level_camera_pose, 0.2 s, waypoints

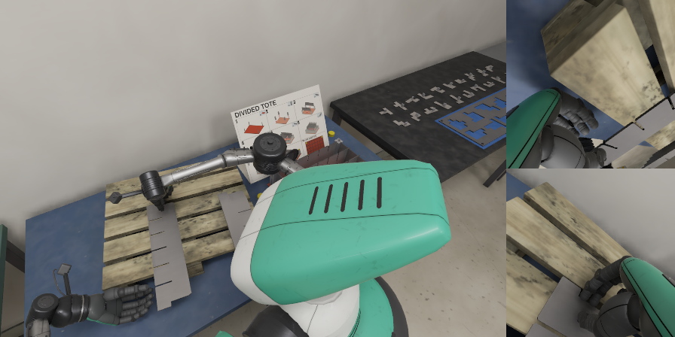R -314 741 544, 2 100 -5, -36 5 93, 12, tips 15 35 124, 23 61 125, 7 62 125, -10 40 66, -22 40 59. L -296 759 271, 95 0 32, 2 -100 -5, 27, tips 15 -26 124, 21 -68 126, 4 -68 125, -13 -68 122, -27 -70 110. Base. Camera 858, 0 72 69, 100 1 0
R421685386502600495464505593012t500500500i500500500m500500500r500500500l500500500 L426690318595500532502400495027t500500500i500500500m500500500r500500500l500500500 B500500500

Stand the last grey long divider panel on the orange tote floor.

R424686378503600495463506593017t499494501i500500499m500499500 Li500501500m500501500r500501500
